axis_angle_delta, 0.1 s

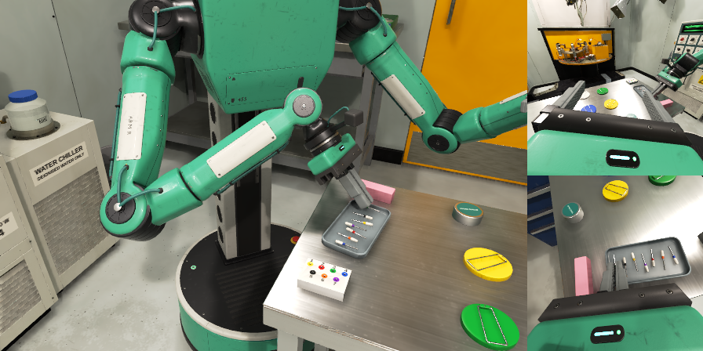R 489 44 878, 57 39 -72, 57 -82 0, 4. L 601 335 1060, 30 -95 -7, -94 -28 -20, 110. Camera 984 -355 1295, -80 31 -51, 37 93 0

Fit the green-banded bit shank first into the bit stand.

right position: 0.6 -0.6 2.2; rotation: -0.82 0.06 0.58 6.1; gripper: 0.0
left position: 0.0 0.0 0.0; rotation: 0.66 -0.75 -0.03 0.1
